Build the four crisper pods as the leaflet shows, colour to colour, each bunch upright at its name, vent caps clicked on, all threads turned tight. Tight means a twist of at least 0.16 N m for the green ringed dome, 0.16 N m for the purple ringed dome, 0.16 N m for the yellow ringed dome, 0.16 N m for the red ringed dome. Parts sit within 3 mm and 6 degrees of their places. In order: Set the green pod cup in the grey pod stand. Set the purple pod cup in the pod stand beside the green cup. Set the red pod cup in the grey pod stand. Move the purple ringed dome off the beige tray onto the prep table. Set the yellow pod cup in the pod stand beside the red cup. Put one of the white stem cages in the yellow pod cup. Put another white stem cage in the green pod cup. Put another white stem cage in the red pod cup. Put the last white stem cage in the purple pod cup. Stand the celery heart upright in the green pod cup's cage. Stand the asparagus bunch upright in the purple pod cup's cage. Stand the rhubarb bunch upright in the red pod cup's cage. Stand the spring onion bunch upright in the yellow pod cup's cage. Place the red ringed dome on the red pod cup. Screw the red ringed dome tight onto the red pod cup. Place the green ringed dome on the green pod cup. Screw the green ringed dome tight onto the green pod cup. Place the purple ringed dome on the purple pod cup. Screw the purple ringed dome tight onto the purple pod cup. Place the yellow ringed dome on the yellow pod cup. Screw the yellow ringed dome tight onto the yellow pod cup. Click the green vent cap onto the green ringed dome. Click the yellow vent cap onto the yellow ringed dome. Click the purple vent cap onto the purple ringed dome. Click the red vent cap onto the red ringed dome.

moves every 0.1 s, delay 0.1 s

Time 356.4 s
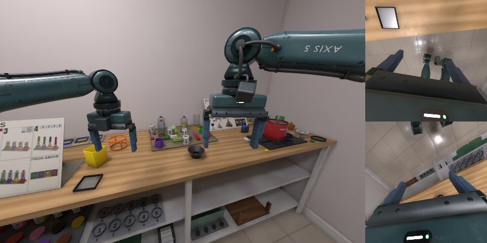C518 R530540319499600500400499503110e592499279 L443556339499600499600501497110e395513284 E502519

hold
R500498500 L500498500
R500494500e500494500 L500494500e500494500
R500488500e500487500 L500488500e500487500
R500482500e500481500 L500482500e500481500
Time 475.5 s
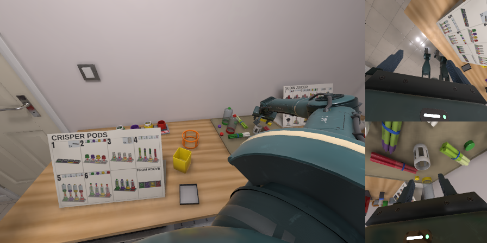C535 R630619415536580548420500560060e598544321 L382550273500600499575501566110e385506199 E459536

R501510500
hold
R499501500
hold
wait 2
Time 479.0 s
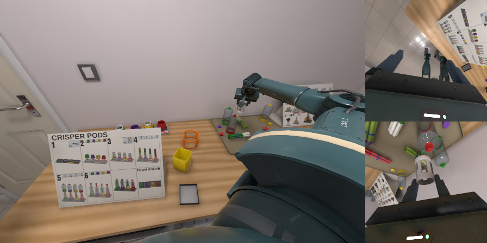C535 R585587419521580556407500536042e601541318 L382550273500600499575501566110e385506199 E459536

R436500505500488500500
R437502504499489500500
R437502504500489500500
R437501504500489501500
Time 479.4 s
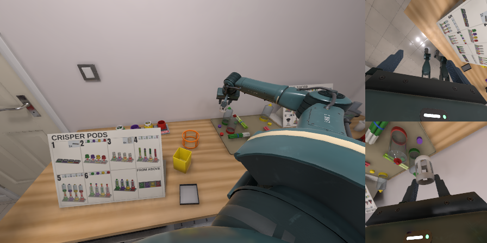C535 R558587421512580559402501519042e593543326 L382550273500600499575501566110e385506199 E459536

R437501504500488501500
R437501505500488500500e473501522
R437501505500489500500e470499522
R437501504500489500500
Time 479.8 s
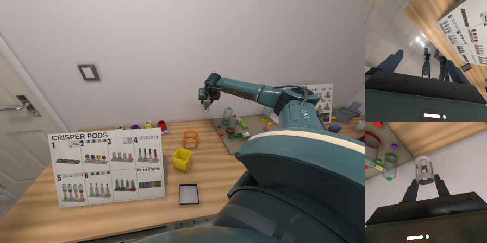C535 R530588423501580560400500502042e581544335 L382550273500600499575501566110e385506199 E459536

R437502503500489500500
R437502503500489501500
R437503504500488501500
R437505504500488500500
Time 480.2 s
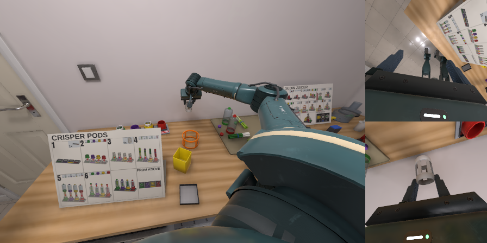C535 R503589425491580559401500485042e565545343 L382550273500600499575501566110e385506199 E459536

R438508504501489500500
R439512503501489500500
R441517503500489500500
R446527503500490501500
